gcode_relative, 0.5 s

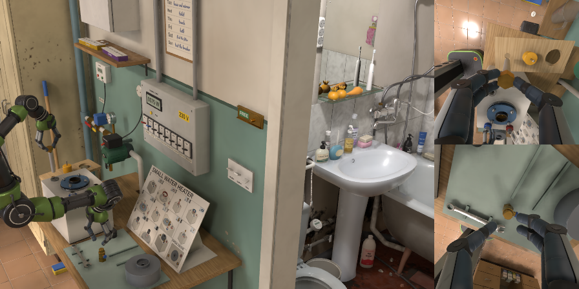R 456 -207 108, 0 0 -100, 37 -93 0, 32, tips 0 -25 146, 12 24 146, -12 24 147. L 568 312 312, 0 0 -100, 100 -8 0, 20, tips 0 18 145, 12 -19 146, -12 -19 146. Base. Camera -408 -1610 1207, 68 62 -40, 67 -74 1

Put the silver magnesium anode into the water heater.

T1 G91 G1 X0.0 Y0.0 Z0.0 A0.0 B0.0 C0.0 S32.3
T2 G91 G1 X-37.7 Y-81.0 Z37.1 A0.2 B0.2 C-11.7 S5.8
